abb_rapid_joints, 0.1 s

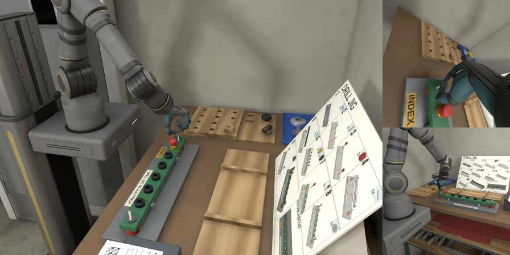R joints 35 8 13 131 55 41 -113, 398 -24 74, 0 0 -100, 67 74 0, 10, tips 15 23 91, 15 53 92, 6 38 54. Torso joints 519. Base. Camera 666 -793 534, -25 84 -48, 96 26 -4
MoveAbsJ [34.9,8.2,13.4,131.2,55.0,41.2,-112.7], vmax, fine, tool0;
g_MoveTo 9.6;
Set_thumb [15.2,22.8,91.4];
Set_index [15.3,52.6,91.5];
Set_middle [5.6,37.5,54.0];
Set_torso [519.0];
Set_base [0.0,0.0,0.0];

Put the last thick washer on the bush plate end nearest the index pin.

MoveAbsJ [35.2,11.3,13.8,131.7,57.7,38.7,-116.8], vmax, fine, tool0;
g_MoveTo 0.0;
Set_thumb [15.3,26.4,89.7];
Set_index [16.0,48.2,89.4];
Set_base [-0.1,0.1,0.0];
